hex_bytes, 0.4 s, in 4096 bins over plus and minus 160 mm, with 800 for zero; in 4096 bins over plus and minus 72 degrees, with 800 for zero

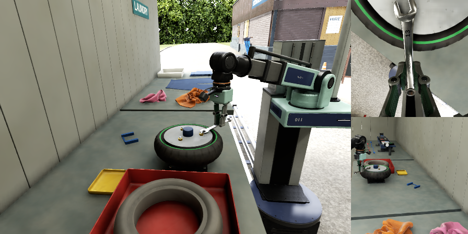R 163 305 728, 0 100 0, -64 0 77, 12. Base. Camera 429, -1 36 93, 100 3 0

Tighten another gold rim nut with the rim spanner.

8377EA802800800800FF4800800800
